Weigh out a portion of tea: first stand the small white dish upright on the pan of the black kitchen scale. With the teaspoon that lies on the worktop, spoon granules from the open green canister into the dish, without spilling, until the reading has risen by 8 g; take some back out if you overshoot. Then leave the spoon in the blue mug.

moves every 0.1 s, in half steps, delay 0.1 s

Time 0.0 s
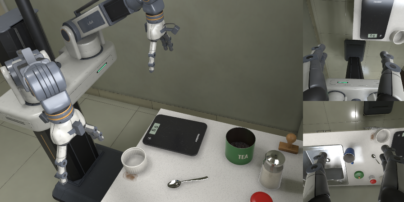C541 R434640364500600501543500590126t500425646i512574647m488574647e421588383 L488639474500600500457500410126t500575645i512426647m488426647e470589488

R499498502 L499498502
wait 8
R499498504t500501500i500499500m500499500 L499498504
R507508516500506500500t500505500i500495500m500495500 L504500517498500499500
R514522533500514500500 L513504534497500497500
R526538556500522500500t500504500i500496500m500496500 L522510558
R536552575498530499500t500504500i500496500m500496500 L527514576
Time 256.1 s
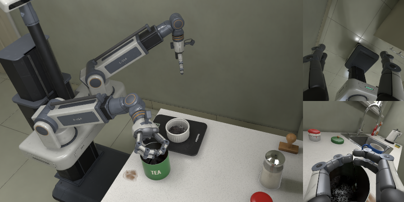C541 R478679390531512406412467467000t500490629i512506630m488506630e436678453 L508711568500600500504500400126t500575645i512426647m488426647e485661564

hold
hold
hold
hold
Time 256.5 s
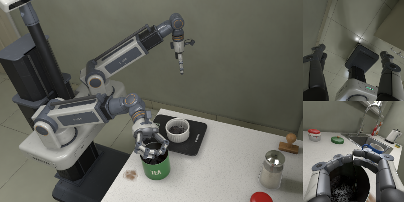C541 R478679390531512406412467467000t500490629i512506630m488506630e436678453 L508711568500600500504500400126t500575645i512426647m488426647e485661564

hold
hold
hold
hold
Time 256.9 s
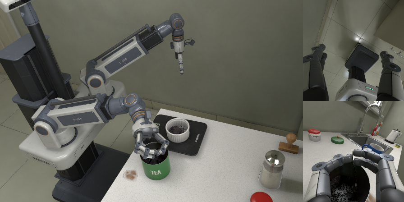C541 R478679390531512406412467467000t500490629i512506630m488506630e436678453 L508711568500600500504500400126t500575645i512426647m488426647e485661564

hold
hold
R503490505501498493500
R505482510500498484500
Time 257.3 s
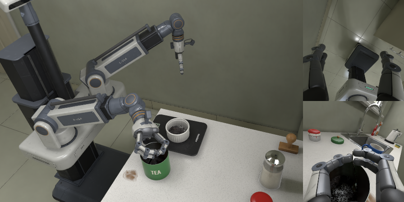C541 R478679390531512406412467467000t500490629i512506630m488506630e436678453 L508711568500600500504500400126t500575645i512426647m488426647e485661564

R502468513501498480500
R501454511501498477500
R499442510500498482500
R499436507498500490500
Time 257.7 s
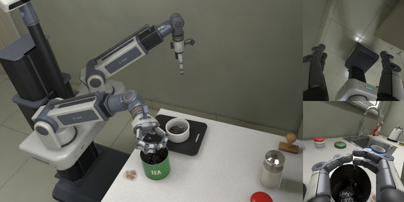C541 R479673392534509406409479465000t500490629i512506630m488506630e435675455 L508711568500600500504500400126t500575645i512426647m488426647e485661564

R500426506497500497500
R502416504494498500500
R500416500493496502500
R498426490493498505500
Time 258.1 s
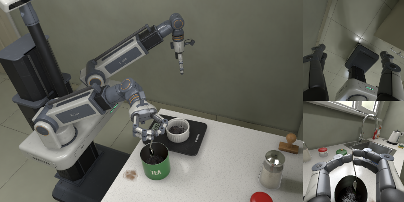C541 R480657394535506406408482465000t500490629i512506630m488506630e436664456 L508712568500600500504500400126t500575645i512426647m488426647e485661564

R492446472495498503500
R486466451496498502500
R477482425497496503500
R471492404497496503500
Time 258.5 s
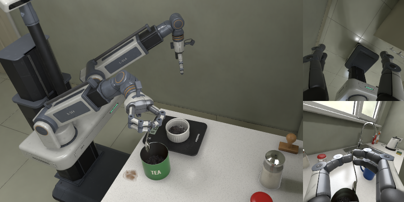C541 R479645388537503407409479464000t500490629i512506630m488506630e435655451 L508712568500600500504500400126t500575645i512426647m488426647e485661564

R468498393496496502500
R467498390497496503500
R467498390497496503500
R468498393497496503500
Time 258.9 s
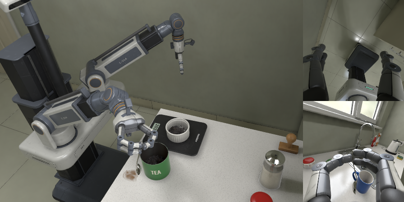C541 R473645366539503408411476461000t500490629i512506630m488506630e429655433 L508711568500600500504499400126t500575645i512426647m488426647e485661564

R470502403497496503500
R475508418497496503500
R483524443497498503500
R489540464497500503500
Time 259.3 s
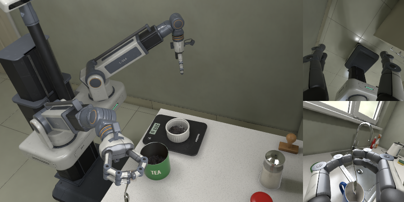C541 R467646345542502409413473459000t500490629i512506630m488506630e424655415 L508711568500600500504500400126t500575645i512426647m488426647e485661564

R496560483497500503500
R501572496497500503500
R502564501
R500546503500500503500
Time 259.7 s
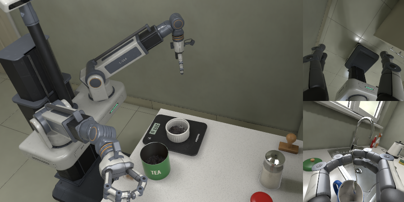C541 R466658340542501409414470459000t500490629i512506630m488506630e423666411 L508711568500600500504500400126t500575645i512426647m488426647e485661564

R500522503
hold
R500498500
hold
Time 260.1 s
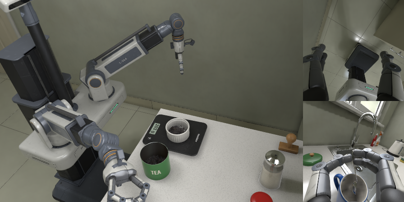C541 R466664340542501409414469459000t500490629i512506630m488506630e423671412 L508711568500600500504500400126t500575645i512426647m488426647e485661564

R497500500
R500510503499500502500
R505524504496500505500
R508538507493498508500
R509546508492498509500
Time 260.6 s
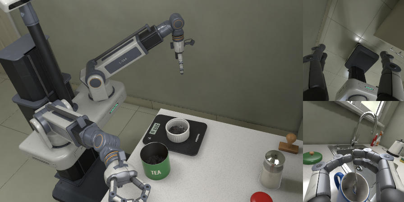C541 R467667340542501409415467460000t500490629i512506630m488506630e423673412 L508711568500600500504500400126t500575645i512426647m488426647e485661564

R506542505492500512500
R506532502494500513500
R503522503494500513500
R503518503495500512500
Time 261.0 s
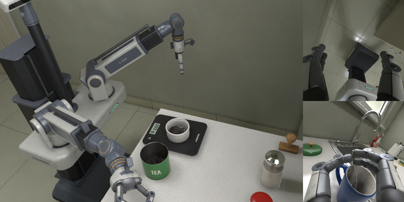C541 R469676341543499410418458461000t500490629i512506630m488506630e424681413 L508711568500600500504500400126t500575645i512426647m488426647e485661564

hold
R499502502499500502500
hold
hold
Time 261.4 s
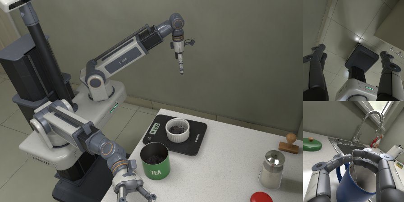C541 R469679342543499410420453463000t500490629i512506630m488506630e424683413 L508711568500600500504500400126t500575645i512426647m488426647e485661564

Rt500503499i500497499m500498499
Rt500501500i500499500m500499500
Rt500499500i500501500m500501500
Rt500498500i500502500m500502500
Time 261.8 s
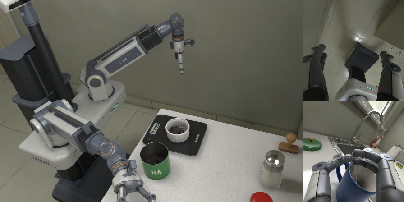C541 R469679342543499410420453463000t500490629i512507631m488507631e424684414 L508711568500600500504500400126t500575645i512426647m488426647e485661564

Rt500497499i500503499m500504499
Rt500495500i500504500m500505500
Rt500488500i500513500m500513500
Rt500491500m500512500
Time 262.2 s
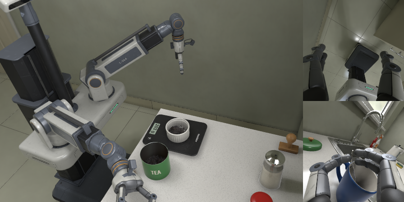C541 R469679342543499410420453463008t500485629i512510630m488511630e424684414 L508711568500600500504500400126t500575645i512426647m488426647e485661564

Ri500510500
Rt500498500
hold
hold
hold
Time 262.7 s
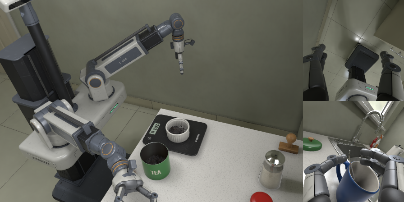C541 R469679342543499410420453463027t500477629i512522631m488522630e424684414 L508711568500600500504500400126t500575645i512426647m488426647e485661564

hold
R505484510t500496500i500504500m500504500
R510468519t500488502i500512502m500512503
R512456526502498501500t500486509i500520514m500520515
R511452530503496503500t500477516i500520515m500521515
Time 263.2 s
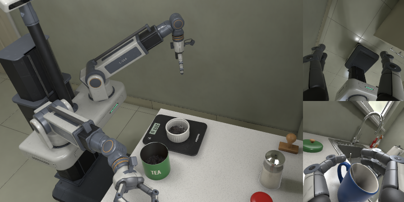C541 R470676344543499410420452463035t500473630i512525631m488525631e425681415 L508711568500600500504500400126t500575645i512426647m488426647e485661564

R504454535508492509500t500474514i500527512m500527512
R496458539514488515500t500471508i500523505m500523505
R493466539517484517500t500479501
R493476539518484518500t500487499i500513499m500513499
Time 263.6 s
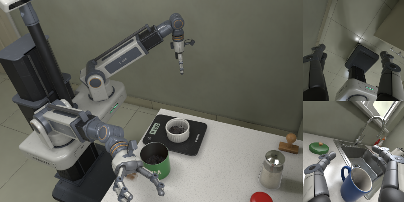C541 R472667351548508412426450455095t500444646i512555647m488555647e424670420 L508711568500600500504500400126t500575645i512426647m488426647e485661564

R495486543521484518500t500495499i500507499m500507499
R498492548524484515500
R498496551524486515500
R500500552525486514500
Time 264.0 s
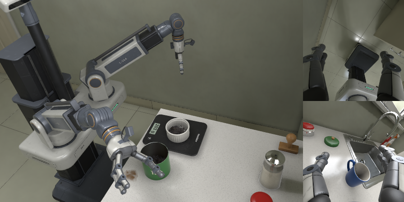C541 R471664361555528421438450439119t500431645i512567646m488567647e420659423 L508711568500600500504500400126t500575645i512426647m488426647e485661564

R501502554526486512500
R503502552526488512500
R503504552526488509500
R501504551528488508500
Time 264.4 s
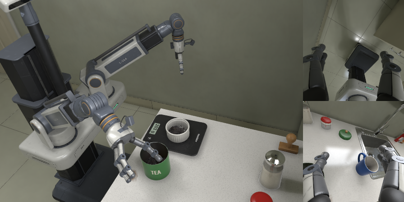C541 R472665373559547434450457425120t500431645i512568646m488567647e419650426 L508711568500600500504500400126t500575645i512426647m488426647e485661564

R501504551530490508500
R501502551530490508500
R502504549529490506500
R501504548530490505500
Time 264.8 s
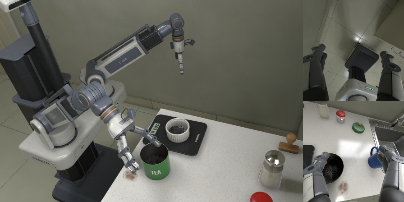C541 R472667384561562451458472414120t500431646i512568646m488568647e419644427 L508711568500600500504500400126t500575645i512426647m488426647e485661564

R504506548531492503500
R504508545530492502500
R506516536524494500500
R506526526520496498500
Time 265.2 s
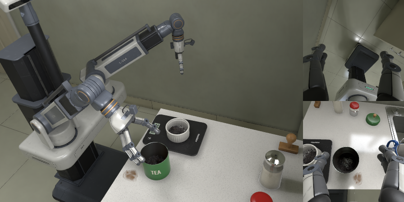C541 R473669395562573469464491407120t500431646i512568646m488568647e420640426 L508711568500600500504500400126t500575645i512426647m488426647e485661564

R510532513
R510530501
R506518500
hold
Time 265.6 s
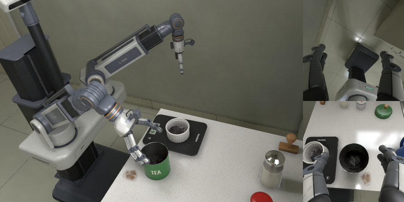C541 R476675399562575477466499406120t500431646i512568646m488568647e421644425 L508711568500600500504500400126t500575645i512426647m488426647e485661564

R498498499
hold
hold
hold
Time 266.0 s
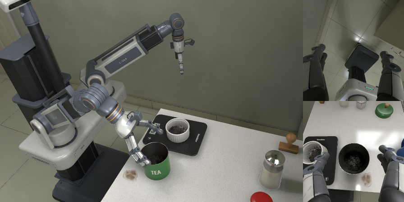C541 R476676399562575477466499406120t500431646i512568646m488568647e421645425 L508711568500600500504500400126t500575645i512426647m488426647e485661564

R496512502503500500500t500503500i500499500m500499500
R495528503t500506501i500496501m500496501
R496544502t500504500i500496500m500497500
R497552500i500498501
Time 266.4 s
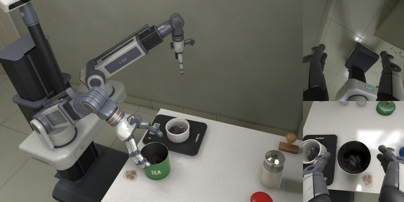C541 R475681399563575478466500406114t500434646i512566647m488566647e420647425 L508711568500600500504500400126t500575645i512426647m488426647e485661564

R497546500t500504501i500496501m500496501
R497536500t500498500i500499500m500499500
R499520502t500502501i500497501m500497501
Rt500500499i500500499m500500499
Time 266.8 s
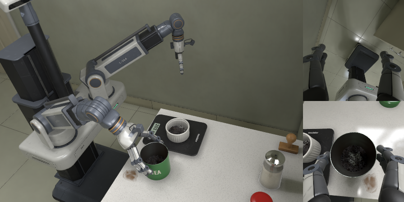C541 R475690399562575478466501406110t500436646i512562647m488563647e419656426 L508711568500600500504500400126t500575645i512426647m488426647e485661564

Rt500502500i500499500m500499500
Rt500500499i500501499m500501499
Rt500503500i500498500m500497500
Rt500511500i500489500m500489500
Rt500511500i500489500m500489500
Rt500509500i500490500m500490500
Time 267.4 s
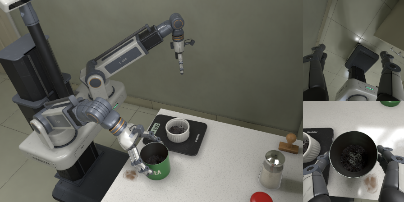C541 R475691399562575478466500406102t500440646i512559647m488559647e419657426 L508711568500600500504500400126t500575645i512426647m488426647e485661564

Rt500501500i500501500m500501500
Rt500499500i500498500m500498500
Rt500505501i500494500m500494500
Rt500510501i500489500m500489500
Ri500491501m500491501
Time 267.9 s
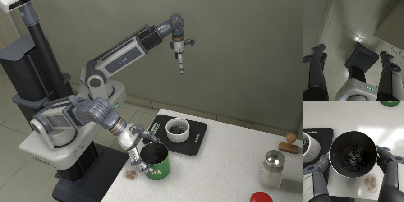C541 R475691399562575478466501406090t500445646i512553647m488552647e419657426 L508711568500600500504500400126t500575645i512426647m488426647e485661564

Rt500514500i500488500m500487500
Ri500488500m500488500
Rt500514500
hold
R500494500
R503478500
R507460501
R517450504
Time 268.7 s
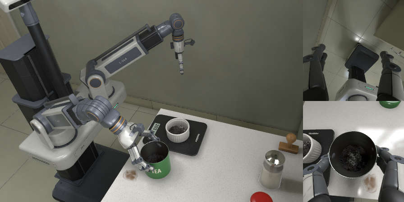C541 R476688399562575478466500406089t500446646i512551647m488551647e420656426 L508711568500600500504500400126t500575645i512426647m488426647e485661564

R530452505
R553468506
R575484511
R589494513
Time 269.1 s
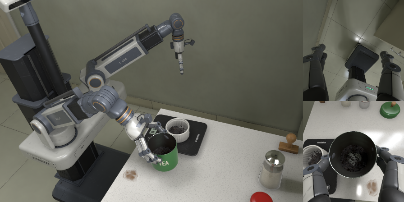C541 R485680400562575478466500406088t500446646i512551647m488551647e427648426 L508711568500600500504500400126t500575645i512426647m488426647e485661564

R595496513
R597498512
R596498514
R596496514
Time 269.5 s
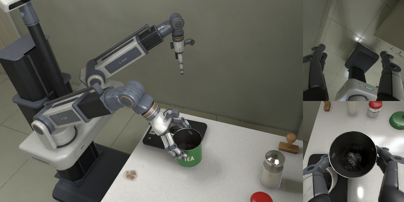C541 R506680403562575478466500406088t500446646i512551647m488551647e446646426 L508711568500600500504500400126t500575645i512426647m488426647e485661564

R596496514
R596496514
R596498514
R593496514
